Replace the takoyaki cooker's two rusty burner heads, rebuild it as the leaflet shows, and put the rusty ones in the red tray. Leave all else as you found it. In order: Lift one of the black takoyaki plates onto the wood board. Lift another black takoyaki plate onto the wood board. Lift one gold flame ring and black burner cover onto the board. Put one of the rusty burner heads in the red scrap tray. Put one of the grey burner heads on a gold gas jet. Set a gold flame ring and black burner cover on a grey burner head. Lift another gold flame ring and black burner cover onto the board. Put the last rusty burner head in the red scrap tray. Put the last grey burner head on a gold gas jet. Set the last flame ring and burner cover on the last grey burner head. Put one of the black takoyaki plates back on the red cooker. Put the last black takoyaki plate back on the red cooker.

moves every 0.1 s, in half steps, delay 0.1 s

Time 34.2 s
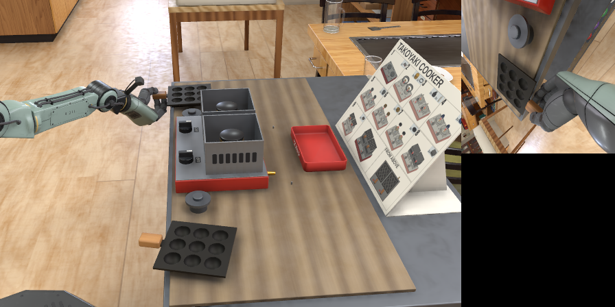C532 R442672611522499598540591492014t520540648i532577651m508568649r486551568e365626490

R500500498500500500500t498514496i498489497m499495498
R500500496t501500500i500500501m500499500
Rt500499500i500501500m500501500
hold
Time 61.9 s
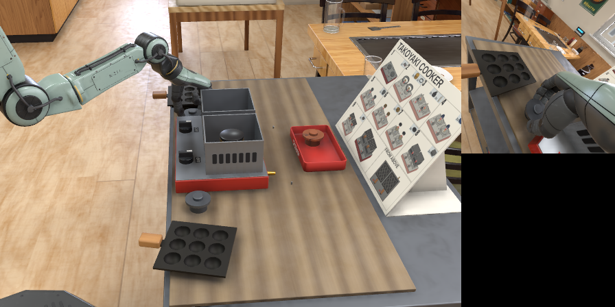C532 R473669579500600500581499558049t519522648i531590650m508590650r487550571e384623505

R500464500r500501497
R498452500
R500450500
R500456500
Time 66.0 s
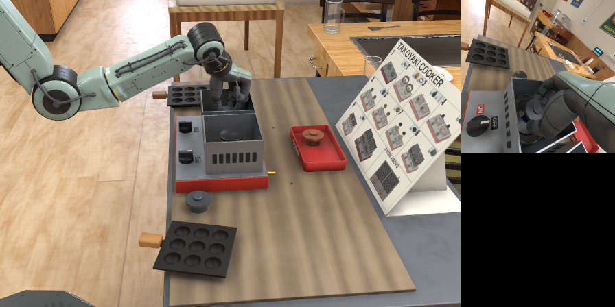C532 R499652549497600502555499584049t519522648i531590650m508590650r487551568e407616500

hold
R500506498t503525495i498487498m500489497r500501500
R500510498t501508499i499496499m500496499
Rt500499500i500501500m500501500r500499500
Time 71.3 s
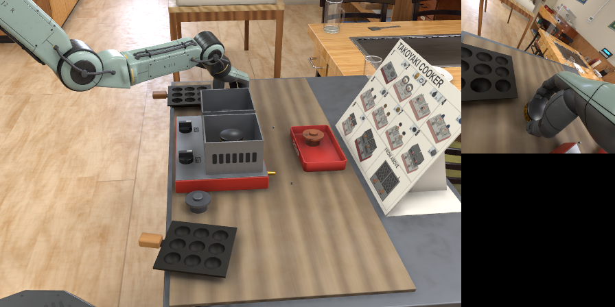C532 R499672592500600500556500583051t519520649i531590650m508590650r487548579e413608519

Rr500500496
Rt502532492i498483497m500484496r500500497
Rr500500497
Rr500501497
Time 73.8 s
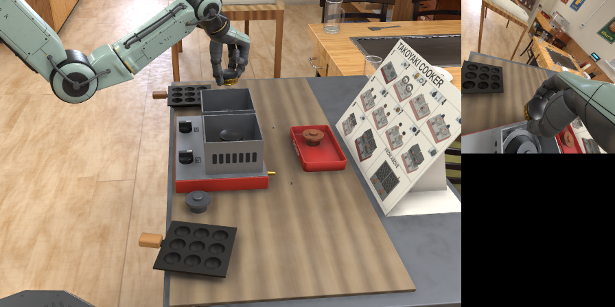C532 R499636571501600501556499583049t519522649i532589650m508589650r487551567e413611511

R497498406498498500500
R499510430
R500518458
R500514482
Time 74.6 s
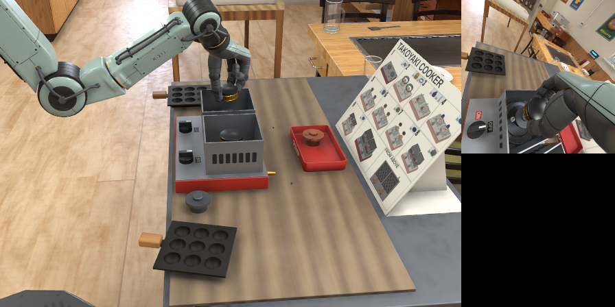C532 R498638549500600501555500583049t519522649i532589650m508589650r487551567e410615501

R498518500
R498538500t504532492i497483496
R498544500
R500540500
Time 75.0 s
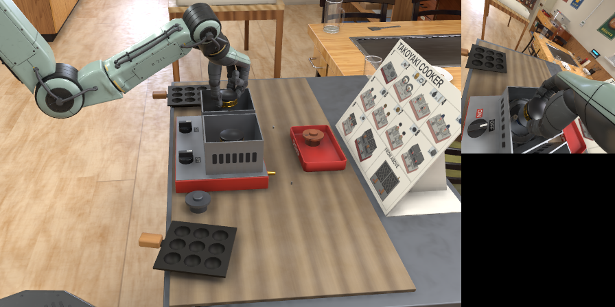C532 R498642549500600500555500583049t520522649i531589650m508589650r487551567e408616501

R500530500
R500522500
hold
R498502498
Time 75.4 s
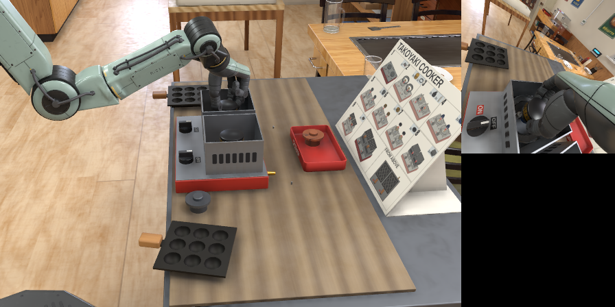C532 R498650549500600500555500583049t520522649i531589650m508589650r487551567e406617500

hold
hold
R500504500t502525495i498487498m500488497
R500506500t501508499i499496499m500496499
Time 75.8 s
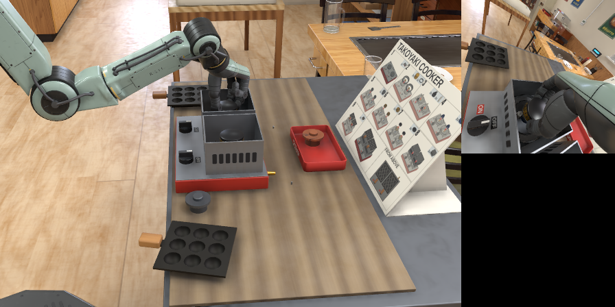C532 R498650549500600500555500583049t520522649i531589650m508589650r487551567e406617500

R500504500t500499500i500501500m500501500
hold
Rm500501500
R500500500t500499500i500501500
Rt500498500i500503500m500503500
R500498500t500494500i500507500m500507500r500499503
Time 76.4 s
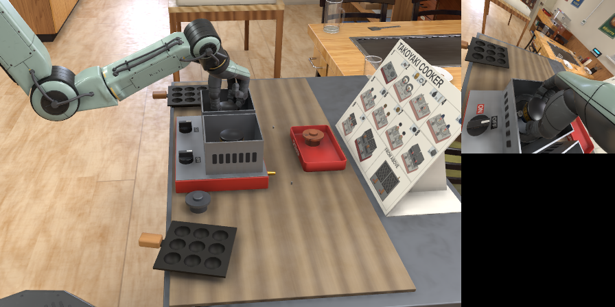C532 R498651549500600500555500583054t520519649i531592650m507591650r487551567e406617500

R500488500t499493500i500508500m501509500r500497507
R500476500t499495500i500505500m501505500r500498509
R500462500t499498500r500499507
R500452500r500500505
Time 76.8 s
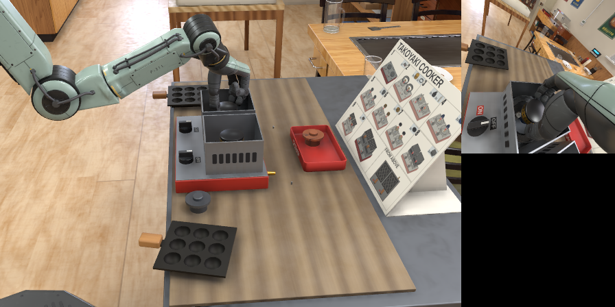C532 R498647549500600500555500583068t520512649i531599650m508599650r487549575e406617500

R500456500t500501500
R500466500r500500502
R500482500
hold
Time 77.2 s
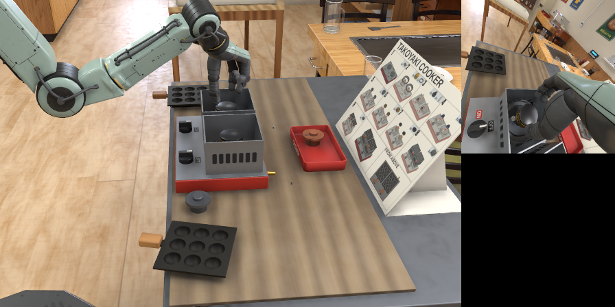C532 R498638549500600500555499583068t519513649i531599650m508599650r487549579e409615501

hold
R504498476
R505496449
R507494429
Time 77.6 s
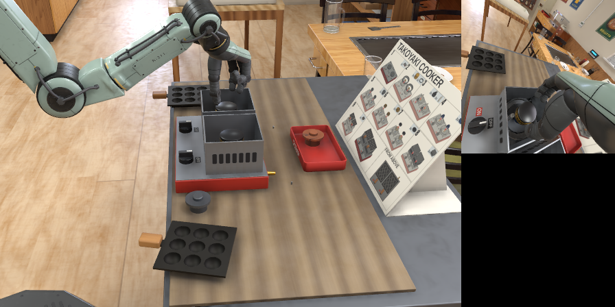C532 R499638547500600500555500583068t520513649i531599650m508599650r487549580e410615500

R508494419
R510494413
R508494415
R508492415
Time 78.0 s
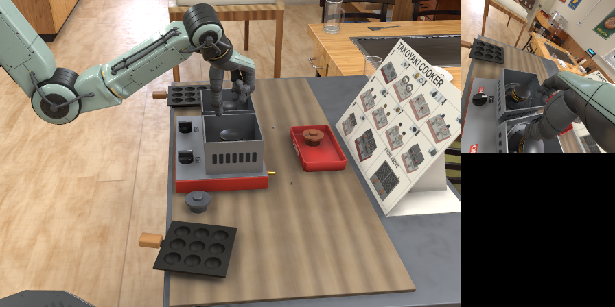C532 R501636527500600501555499583068t520513649i531599650m508599650r487549580e410615494

R509496421
R507508445
R503516472
R501512488
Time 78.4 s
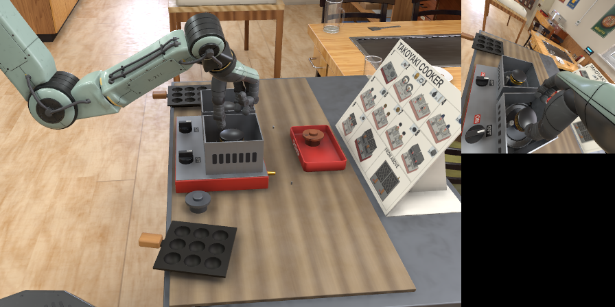C532 R502637513500600501555499583067t520513649i531599650m508599650r487549580e411615487

hold
R500502500
hold
hold
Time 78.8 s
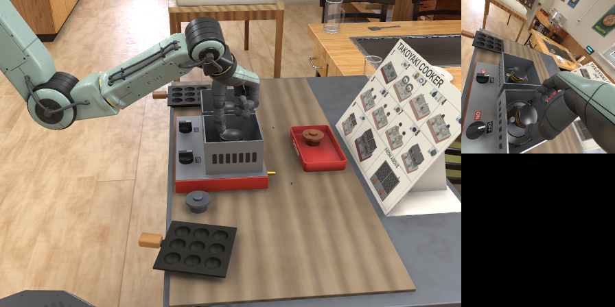C532 R502638512500600500555500583067t520513649i531599650m508599650r487549580e411615487

hold
R500516500500504500500
R500532500500508500500
R498540502500506500500
R500538502500504498500
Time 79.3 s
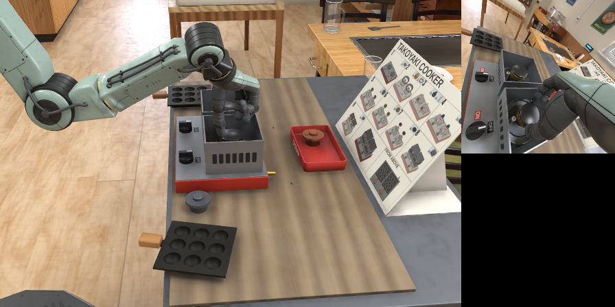C532 R502642512500600500558500582067t520513649i531599650m508599650r487549580e409616487

R500536500
R498530500
R500516500
R500504500
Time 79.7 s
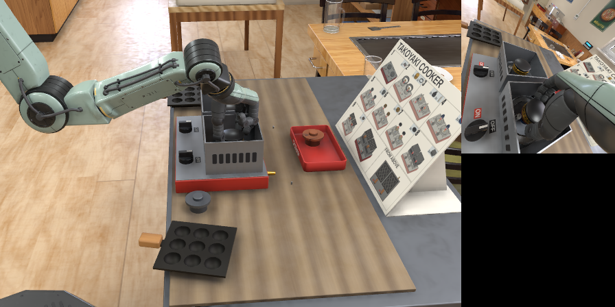C532 R502650512500600500559500581067t520513649i531599650m508599650r487549580e406617487

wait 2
R500500500t500502500i500498500m500498500
Rt500505500i500495500m500495500
Rt500508500i500491500m500491500
Rt500510500i500490500m500490500
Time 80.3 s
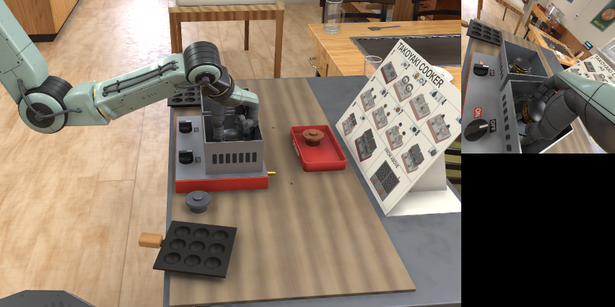C532 R502650512501600500559499581061t520516649i531596650m508596650r487549580e406617487

Rt500511500i500489500m500489500
Rt500503499i499498499m500498499
Rt501516497i499494498m500493497r500500497
Rt502528493i498489497m499488495r500500496
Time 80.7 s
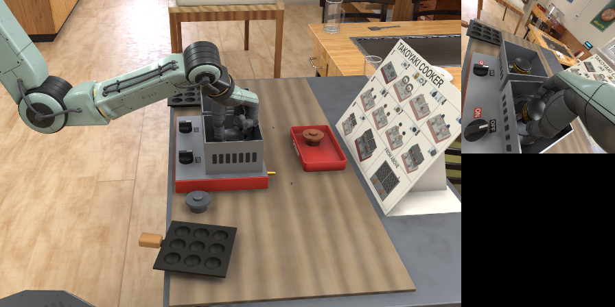C532 R502650512501600500559499581052t519519649i531590650m508590650r487549579e406617487

Rt502531493i498486498m499486496
Rt502532492i498484497m499484495r500500497
Ri498483497m500483495r500500497
Rr500500497
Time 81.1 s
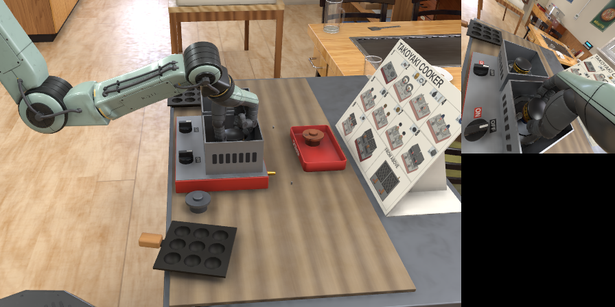C532 R502650512500600500559499581049t520522648i531589650m507590649r487549575e406618487

Rr500501497
R500496500r500501497
R500486500
R500472500r500501497
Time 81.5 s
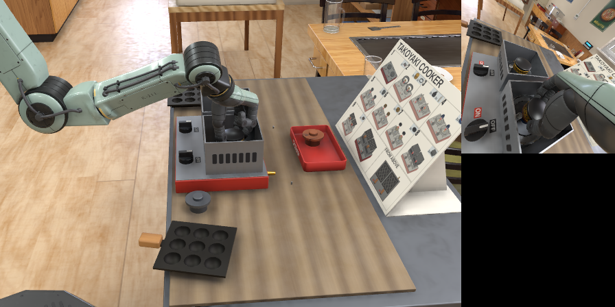C532 R502650512500600500559500581049t519522648i531589650m508589649r487550571e406617487

R500458500
R500450500
R500454500r500501499
R500462500
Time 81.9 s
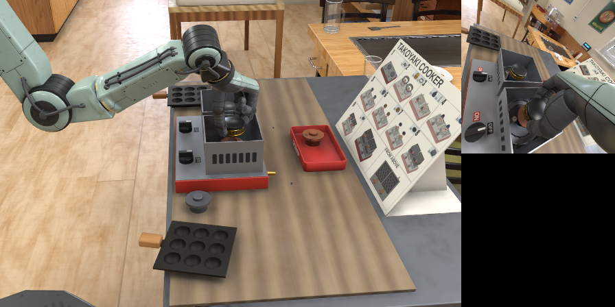C532 R502641512501600500559499580049t519522648i531589650m508589649r487551568e408616487

R500478500
hold
hold
R516490476
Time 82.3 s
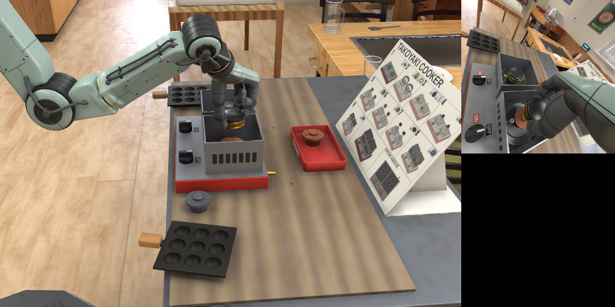C532 R502637512501600500559499581049t519522648i531589650m508589649r487551568e410615487

R533480451500498502500
R548478431
R557482418500498500500
R558492414
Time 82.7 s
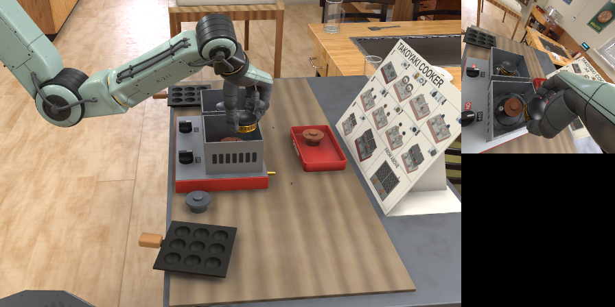C532 R511634500500600500558500581049t519522648i531589650m508589649r487551568e417611483

R554506416498498498500
R547528427498498498500
R538548440
R524556462
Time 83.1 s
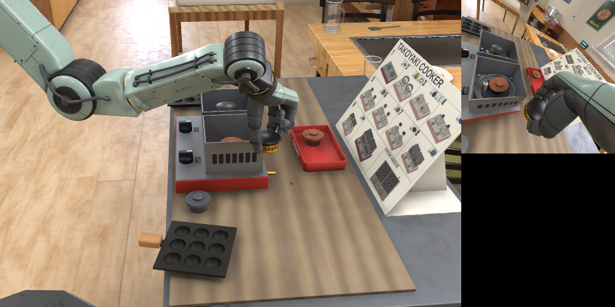C532 R521636485500600500557500582049t519522648i531589650m508589649r487551568e428603475

R514556481
R503552494
R500548500
R498548502500498500500
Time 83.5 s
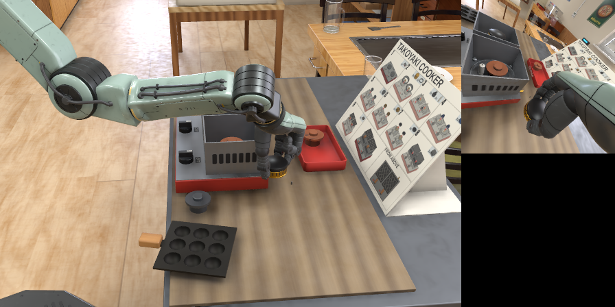C532 R525650479500600500557500582049t519522648i531589650m508589649r487551568e430601472

R498546502
R500544500
R498544500
R498544500
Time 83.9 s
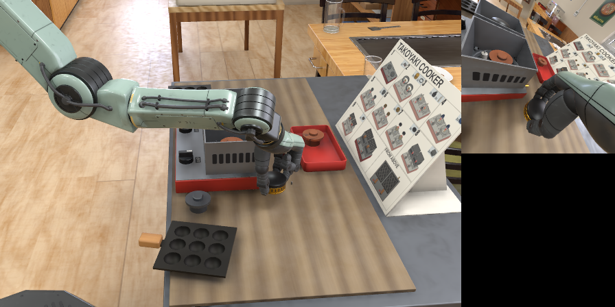C532 R525659479499600500556500583049t519522648i531589650m508589649r487551568e430601472

R500544500
R500542500
R500536500
R500520500
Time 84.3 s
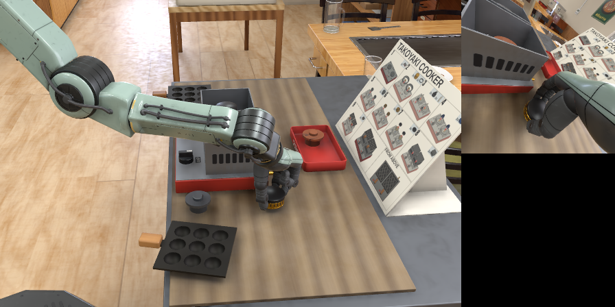C532 R525671479499600500556500583049t519522648i531589650m508589649r487551568e430600472

hold
hold
hold
Rt501524495i499488498m500488497
Rt500508499i500496499m500496499
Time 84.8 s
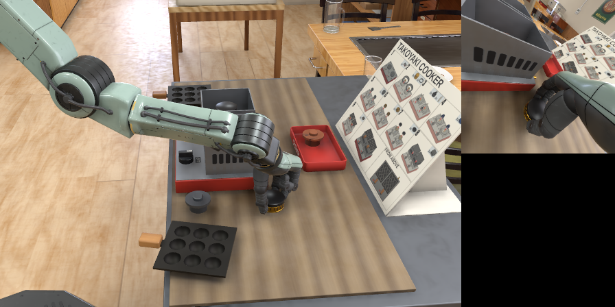C532 R525672479500600500556500583049t519521648i531589650m508590650r487551568e431600472

Rt500499500i500501500m500501500
hold
R500498500i499501500
Rt501500500m500501500
R500498500t500498500i500503500m500503500
R500494500t500494500i500507500m500507500r500499503
R498478500t500492500i500509500m500508500r500498507
R498460500t500495500i500506500m500505500r500497508
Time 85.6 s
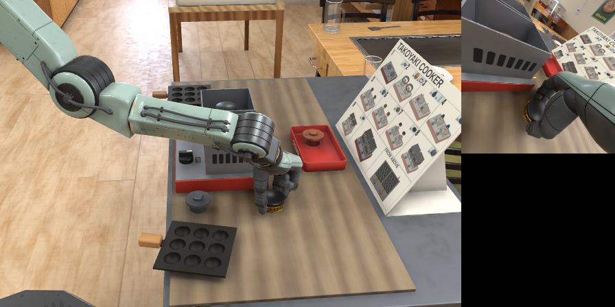C532 R525672479500600500556500583059t519517649i531594650m508595650r487551568e430600472

R500450500t500499500i500502500r500499507
R500452502r500499505
R500470502500500500500r500500503
hold
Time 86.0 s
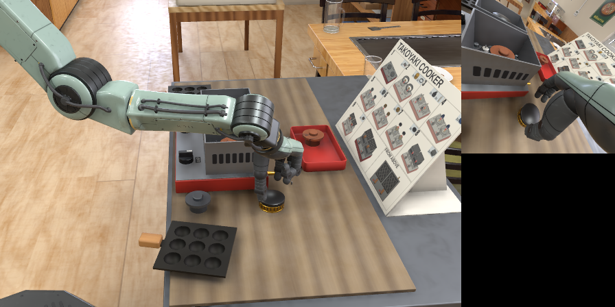C532 R525663479500600500556500583069t519512649i531600650m508600650r487549577e429601472

Rm501500500r500500501
hold
R500494500
R501472506
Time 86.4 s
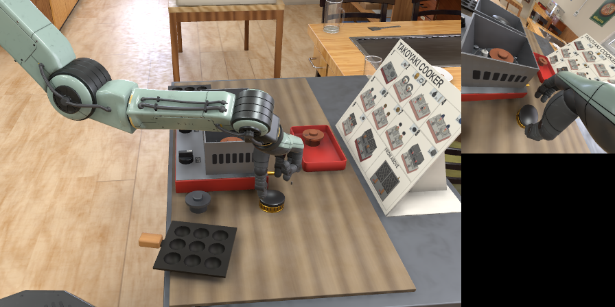C532 R525660479500600500556500583068t519513649i531599650m508599650r487548580e429601472

R500448516
R500434538
R496432559
R485436570
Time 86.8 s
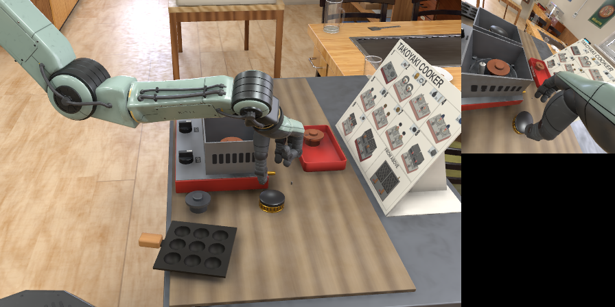C532 R525650483500600500556500583068t519513649i531599650m509599650r487548580e429602474

R469444571500498502500
R450458569
R438470566
R430484563
